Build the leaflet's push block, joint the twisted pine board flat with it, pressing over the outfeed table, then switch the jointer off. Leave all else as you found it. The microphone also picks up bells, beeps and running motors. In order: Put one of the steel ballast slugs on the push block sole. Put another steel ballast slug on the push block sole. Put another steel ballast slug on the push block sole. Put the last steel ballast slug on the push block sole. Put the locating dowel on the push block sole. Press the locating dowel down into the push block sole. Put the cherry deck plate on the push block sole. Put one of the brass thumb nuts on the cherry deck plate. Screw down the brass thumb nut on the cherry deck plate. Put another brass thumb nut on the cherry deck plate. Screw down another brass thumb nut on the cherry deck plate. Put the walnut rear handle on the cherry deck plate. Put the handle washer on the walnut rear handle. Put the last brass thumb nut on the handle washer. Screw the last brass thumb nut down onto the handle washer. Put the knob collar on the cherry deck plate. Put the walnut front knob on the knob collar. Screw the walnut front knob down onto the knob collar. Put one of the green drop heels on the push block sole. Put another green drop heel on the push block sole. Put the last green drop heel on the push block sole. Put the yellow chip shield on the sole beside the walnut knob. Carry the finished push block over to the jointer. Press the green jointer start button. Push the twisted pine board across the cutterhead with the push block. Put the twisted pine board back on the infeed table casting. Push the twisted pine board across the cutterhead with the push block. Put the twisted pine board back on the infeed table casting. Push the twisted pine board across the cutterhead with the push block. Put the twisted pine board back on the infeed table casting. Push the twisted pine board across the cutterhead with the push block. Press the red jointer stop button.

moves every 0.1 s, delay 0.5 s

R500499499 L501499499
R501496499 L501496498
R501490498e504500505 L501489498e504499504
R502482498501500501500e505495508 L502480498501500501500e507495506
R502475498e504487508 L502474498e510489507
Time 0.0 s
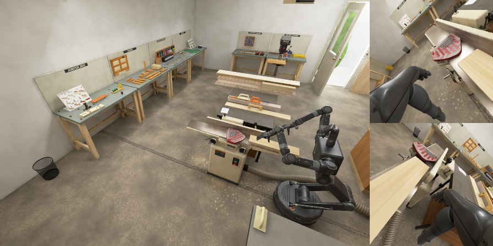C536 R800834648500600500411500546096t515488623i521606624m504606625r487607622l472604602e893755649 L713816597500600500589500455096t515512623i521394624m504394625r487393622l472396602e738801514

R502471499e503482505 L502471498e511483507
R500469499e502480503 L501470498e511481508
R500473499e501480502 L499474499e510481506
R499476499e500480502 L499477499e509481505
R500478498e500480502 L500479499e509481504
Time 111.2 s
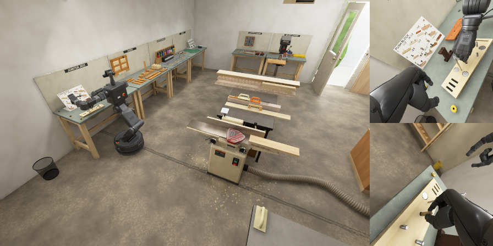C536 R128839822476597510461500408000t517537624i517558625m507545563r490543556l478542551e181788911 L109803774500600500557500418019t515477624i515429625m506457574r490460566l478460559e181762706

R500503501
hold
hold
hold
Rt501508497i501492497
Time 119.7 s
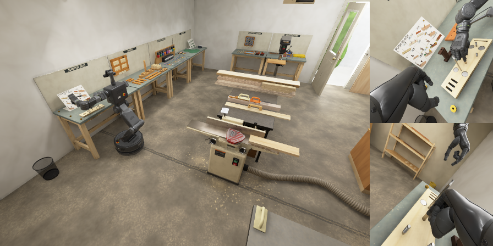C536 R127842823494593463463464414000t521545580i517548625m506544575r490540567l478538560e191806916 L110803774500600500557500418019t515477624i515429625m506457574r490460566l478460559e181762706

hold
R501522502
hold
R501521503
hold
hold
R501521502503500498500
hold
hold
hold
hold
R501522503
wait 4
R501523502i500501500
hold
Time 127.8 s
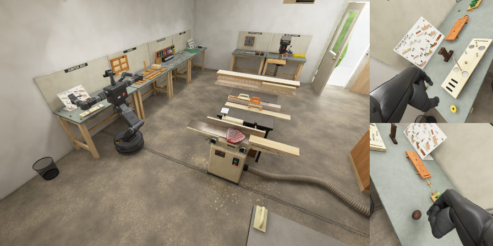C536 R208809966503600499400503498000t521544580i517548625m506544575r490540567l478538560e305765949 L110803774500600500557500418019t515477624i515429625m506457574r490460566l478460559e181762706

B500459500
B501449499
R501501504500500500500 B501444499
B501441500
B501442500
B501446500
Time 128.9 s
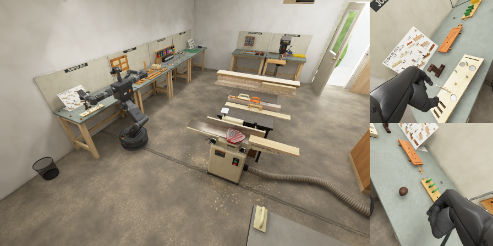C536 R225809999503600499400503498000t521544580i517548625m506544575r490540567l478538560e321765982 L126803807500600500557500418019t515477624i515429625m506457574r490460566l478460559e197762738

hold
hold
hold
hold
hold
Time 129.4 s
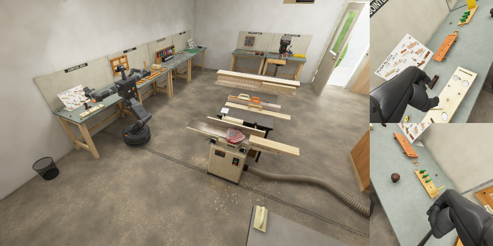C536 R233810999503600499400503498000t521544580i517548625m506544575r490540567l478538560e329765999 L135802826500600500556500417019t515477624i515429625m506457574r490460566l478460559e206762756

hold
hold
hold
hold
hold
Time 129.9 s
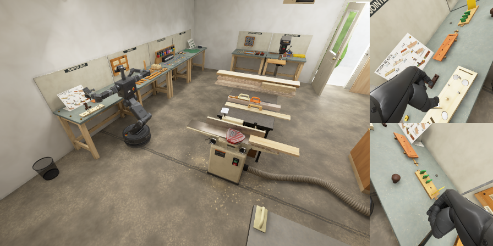C536 R233809999503600500400503498000t521544580i517548625m506544575r490540567l478538560e329765999 L134803824500600500556500417019t515477624i515429625m506457574r490460566l478460559e206762756

Li500499500
Lt500505501i500493501m500499506r500501502l501501501
Lt500517502i502481502m499495525r500501517l502503508
Lt500528500i502473500m497471545r498482545l500497531
Lt500529498i505474498m497448543r495449552l496469547
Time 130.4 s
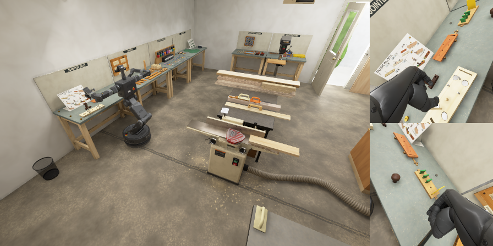C536 R233809999503600499400503498000t521544580i517548625m506544575r490540567l478538560e330765999 L134803824500600500556500417019t515477624i515429625m506457574r490460566l478460559e206762756

Li505484497m498445525r498435535l491441536
Lm501468506r500455511l493439511
Lm501483499r501477499l496466496
Lr500491499l501488495
Ll501495497
Lm500499500l501496498
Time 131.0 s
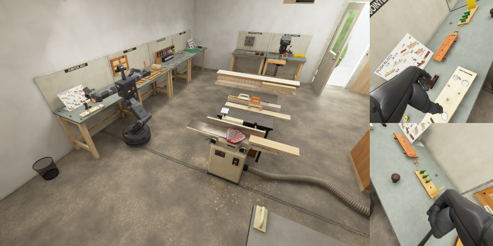C536 R233809999503600499400503498000t521544580i517548625m506544575r490540567l478538560e330765999 L134803824500600500556500417071t515503625i517402626m503432619r488444611l479458592e206762756

hold
hold
hold
hold
hold
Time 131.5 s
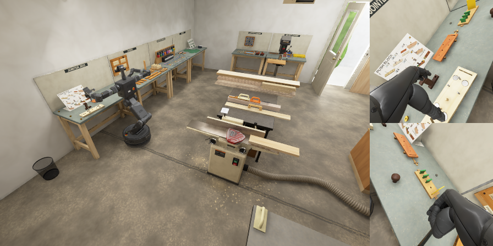C536 R233809999503600499400503498000t521544580i517548625m506544575r490540567l478538560e330765999 L134803825500600500556500417096t515512623i521395624m504394625r487393622l472398603e206762756

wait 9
R499493500500500501500 L497504512500498500500
R500487500500500502500 L494509524500497500500
R500483500500500502500 L490514538500495500500
R500485500500500502500 L488517546500493500500
R499491500 L487519551500492500500
R499496500 L487519552500492500500
L487519553500492500500
L487519554500492500500
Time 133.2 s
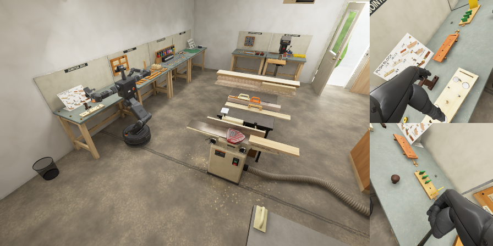C536 R233807999502600500400502498000t521544580i517548625m506544575r490540567l478538560e330765999 L134804829500600500558500419096t515512623i521395624m504394625r487393622l472396602e203763757

L487520553500492501500
L487521554500492501500
L487520553500492501500e464520544
L487519551500492500500
L487518550500493500500
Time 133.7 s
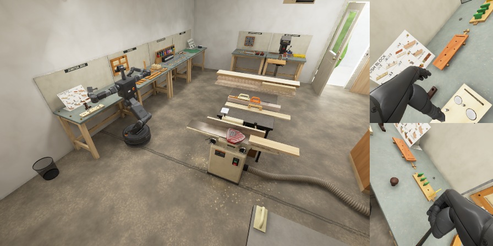C536 R233803999500600500400500498000t521544580i517548625m506544575r490540567l478538560e331765998 L128814854501600500568500427096t515512623i521395624m504394625r487393622l472396602e182772768

L488519550500493500500
L488519551500492501500
L488520552501492501500
L488520553500492501500
L488520551500492500500e490511556
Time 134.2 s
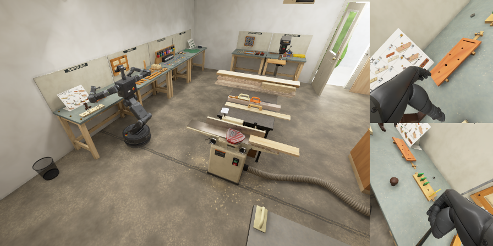C536 R233803999500600500400500498000t521544580i517548625m506544575r490540567l478538560e331764998 L122824880500600500578500437096t515512623i521395624m504394625r487393622l472396602e163784789

L489515542500494500500e494506546
L492511529501495501500
L495505514
L499502504
L500499499500500500500
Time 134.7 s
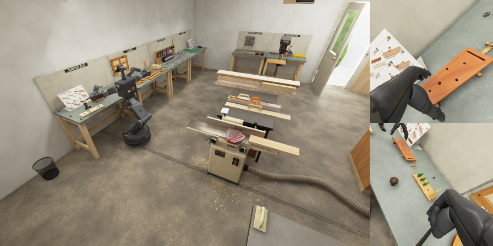C536 R233803999500600500400500498000t521544580i517548625m506544575r490540567l478538560e331764998 L116834907500600500585500448096t515512623i521395624m504394625r487393622l472396602e153793817

hold
hold
hold
L499499499
L499499497
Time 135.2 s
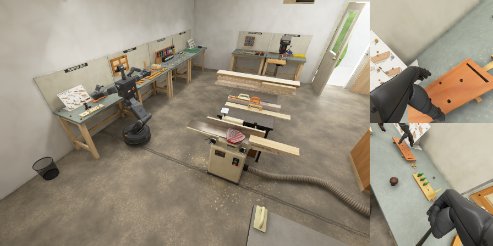C536 R233803999500600499400500498000t521544580i517548625m506544575r490540567l478538560e331765998 L113839921500600500589500454096t515512623i521395624m504394625r487393622l472396602e152795831

R500498498 L499499497
hold
hold
hold
hold
hold
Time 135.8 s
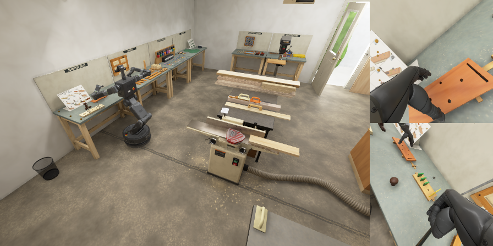C536 R233803999500600499400500498000t521544580i517548625m506544575r490540567l478538560e331765998 L113839920500600500589500454096t515512623i521395624m504394625r487393622l472396602e152795831

hold
hold
R500499499
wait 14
L500500499
L501505500
L502510501
L503515501
L502518500
L501518500
L500515499
L501511499
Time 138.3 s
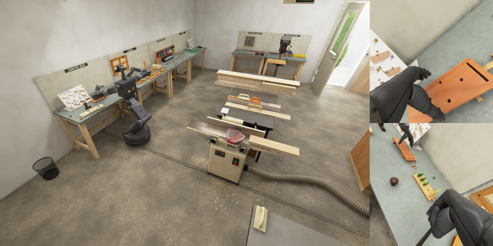C536 R233803999500600499400500498000t521544580i517548625m506544575r490540567l478538560e331765998 L113840920500600500589500454096t515512623i521395624m504394625r487393622l472396602e152795831

L500508499
hold
hold
hold
Lt500495501i500509501m500506500r500505500l500503502
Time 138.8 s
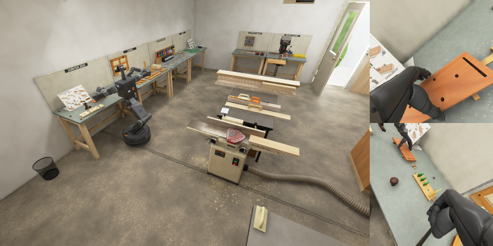C536 R233803999500600499400500498000t521544580i517548625m506544575r490540567l478538560e331765998 L114849921500600500589500454096t515512623i521395624m504394625r487393622l472396602e154799832

hold
Li500503501m500506500l500503502
Lt500493502i500503501m500501501r500505500l500504502
Lt501483504i500508502m500503501r500508500l500506503
Lt501473504i499515502m500506501r500502500
Lt501466503i499518502m500508500r501503500
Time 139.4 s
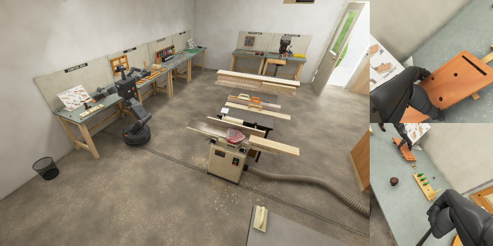C536 R233803999500600499400500498000t521544580i517548625m506544575r490540567l478538560e331765998 L114850921500600500589500454096t515512623i521398625m504397625r487396622l472397603e154800832

Lr501504501
Lt500468503
Lm500509501
hold
hold
hold
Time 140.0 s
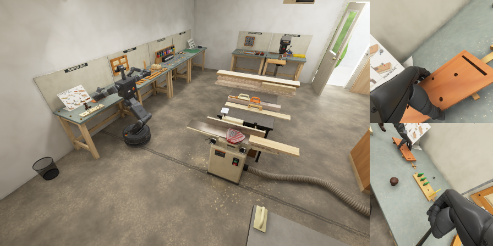C536 R233803999500600499400500498000t521544580i517548625m506544575r490540567l478538560e331765998 L114850921500600500589500454096t515509624i521399625m504399625r487399621l472404607e154800832

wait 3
Lt498469503
hold
L500498499
L500495499
L500488497
L501480494
L502471487e496485486
L505460477501501500500e495479476
L506454469
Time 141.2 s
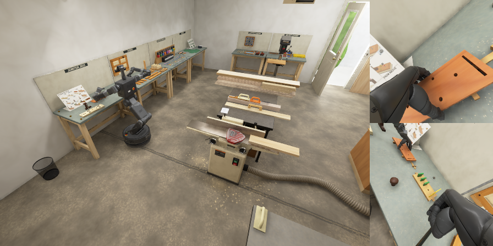C536 R233803999500600499400500498000t521544580i517548625m506544575r490540567l478538560e331765998 L114850921500600499589499454096t514510624i521399625m504399625r487399622l472405607e154800832

L507452466500501500500
L508453467
L508453467500501500500
L508455465t501469503i500518503m501508500r500505501
L508458462500501499500
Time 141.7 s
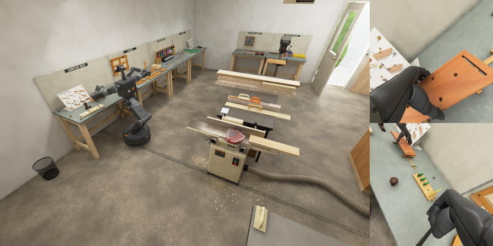C536 R233803999500600499400500498000t521544580i517548625m506544575r490540567l478538560e331764998 L115837915500600500589500454096t514510624i521399625m504399625r487398622l472405607e152795826

L509467457500502499500
L510481451
L511493446e525489450
L512498445499501500500e530489449
L512499444499502500500e536487448
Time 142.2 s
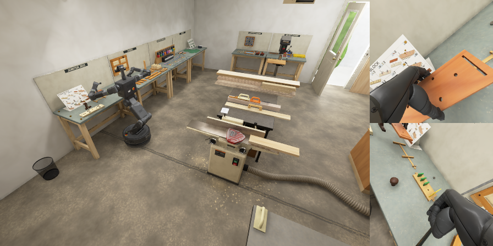C536 R233803999500600499400500498000t521544580i517548625m506544575r490540567l478538560e331765998 L119815898499600501588501453096t514510624i521399625m504398625r487398622l472405607e153785811

L512500445e540485451
L511499445500501499500
L512499446500501499500
L512499444
L512499444500502500500
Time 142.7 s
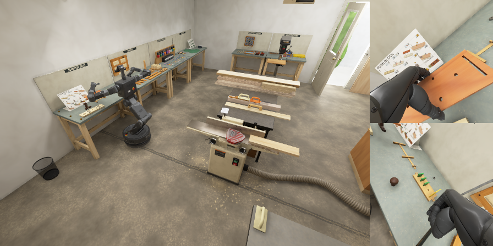C536 R233803999500600499400500498000t521544580i517548625m506544575r490540567l478538560e331764998 L124808873499600500587501451096t515510624i521399625m504399625r487398622l472405607e163779788

L510499450
L508499462
L504499478
L501500490
hold
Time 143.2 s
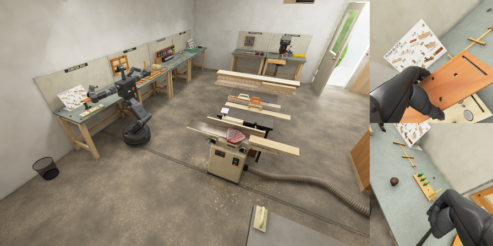C536 R233802999500600500400500498000t521544580i517548625m506544575r490540567l478538560e331765998 L130808845500600500586500449096t515510624i521399625m504399625r487398622l472405607e186770765

hold
L499499501
hold
hold
Lt502469503m500508500
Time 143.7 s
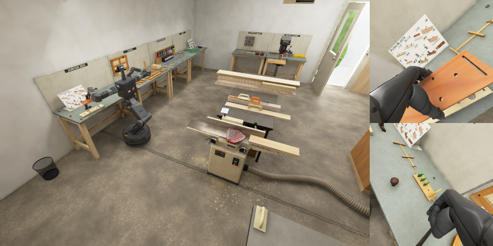C536 R233802999500600500400500498000t521544580i517548625m506544575r490540567l478538560e331765998 L133808830500600500585500448096t515510624i521399625m504399625r487398622l472405607e203762757

L498499502
hold
hold
hold
L499500500t499470503
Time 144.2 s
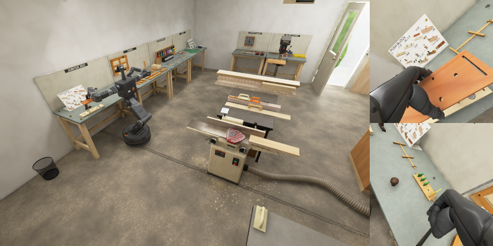C536 R233802999500600500400500498000t521544580i517548625m506544575r490540567l478538560e331765998 L133808831500600500585500448096t515510624i521399625m504399625r487398622l472405607e203762757

L499502501
L498504502499501499500
L498505502
L498505501
L498506501500501500500
L499505501
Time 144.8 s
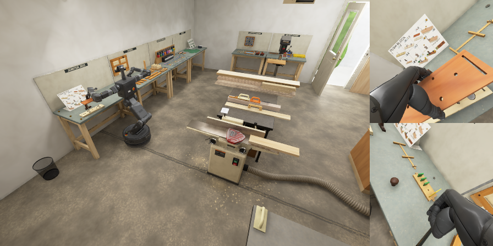C536 R233802999500600500400500498000t521544580i517548625m506544575r490540567l478538560e331765998 L133808831500600500585500448096t516510624i521399625m504399625r487399622l472405607e203762757

L499505501
L499504501
L499504501
L499503501
L499503500
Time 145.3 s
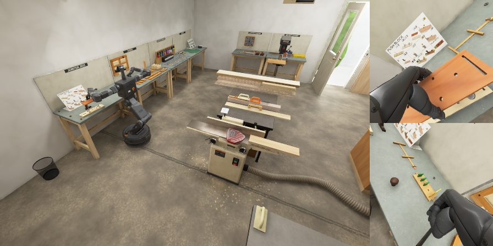C536 R233802999500600500400500498000t521544580i517548625m506544575r490540567l478538560e331765998 L132811831501600499584499446096t516510624i521399625m504399625r487399622l472405607e202763757

L499503500
L499503500t498470503r500505501
L499502501
L499501501
hold
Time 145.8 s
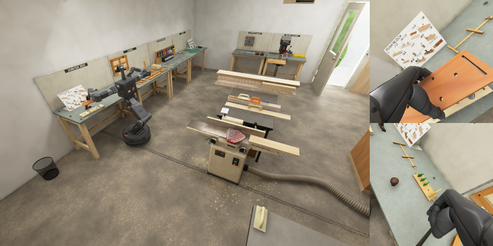C536 R233802999500600500400500498000t521544580i517548625m506544575r490540567l478538560e331765998 L133813832501600499584499446096t516510624i521399625m504399625r487399622l472405607e201763757

hold
hold
L499500501
L499501501500499500500
L499502501
L499504501
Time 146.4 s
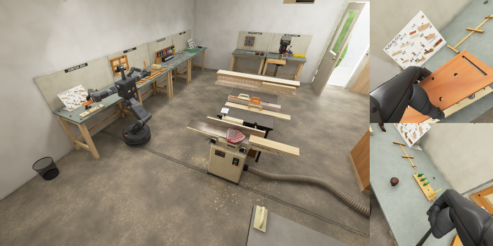C536 R233802999500600500400500498000t521544580i517548625m506544575r490540567l478538560e331765998 L132815831501600499584499446096t515510624i521399625m504399625r487399622l472405607e201763757

L499505500
L499506500
L499505500
L499505501
L499505501
L499505501
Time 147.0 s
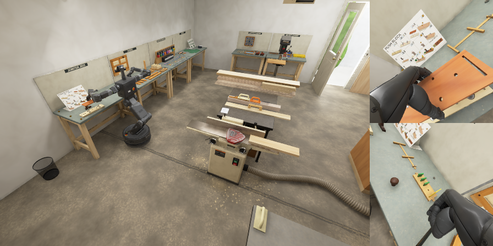C536 R233802999500600500400500498000t521544580i517548625m506544575r490540567l478538560e331765998 L132816832500600500585499447096t514510624i521399625m504399625r487399622l472405607e201763757

L499505501
L499505500
L499505500
L499505500
L499505501t500471503r501506501
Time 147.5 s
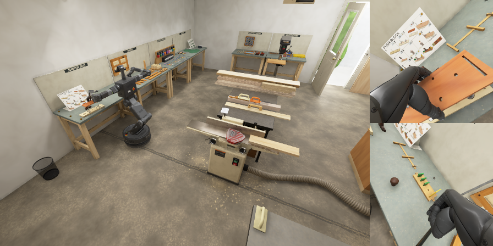C536 R233802999500600500400500498000t521544580i517548625m506544575r490540567l478538560e331765998 L132819832500600499585499447096t514510624i521399625m504399625r487399622l472405607e201763757

L499505501
L499505501
L499506500
L499506500
L499505500
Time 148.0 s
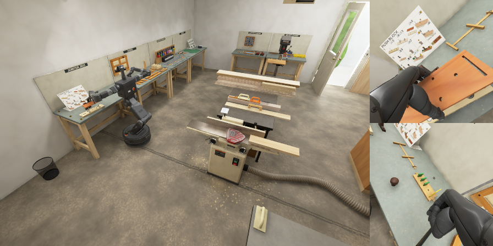C536 R233802999500600500400500498000t521544580i517548625m506544575r490540567l478538560e331765998 L132822832501600500585499447096t514510624i521399625m504399625r487399622l472405607e200763758

L499505501
L499505501
L500505500
L499505500
L499505500
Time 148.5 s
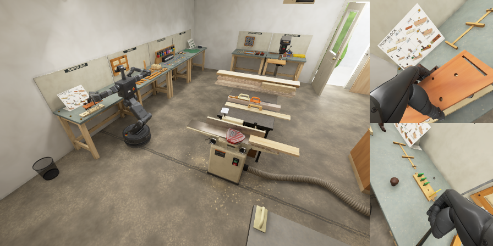C536 R233802999500600500400500498000t521544580i517548625m506544575r490540567l478538560e331765998 L132826832501600500585499447096t515510624i521399625m504399625r488399622l472405607e200763758

L499505501
L499505500
L499506500t501471503r500506501
L499506500
L499505501
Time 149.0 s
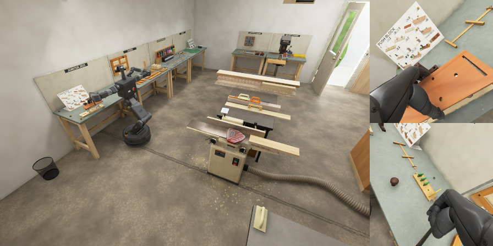C536 R233802999500600500400500498000t521544580i517548625m506544575r490540567l478538560e331765998 L132829832500600499585499447096t515510624i521399625m504399625r488399622l472405607e199763758

L499505501
L499505501
L499505500
L499505500
L499505501
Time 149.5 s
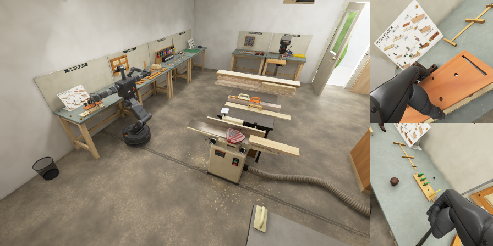C536 R233802999500600500400500498000t521544580i517548625m506544575r490540567l478538560e331765998 L132832832500600500585499447096t515510624i521399625m504399625r487399622l472405607e199764758

L500505501
L500505501
L500504500
L499503500
hold
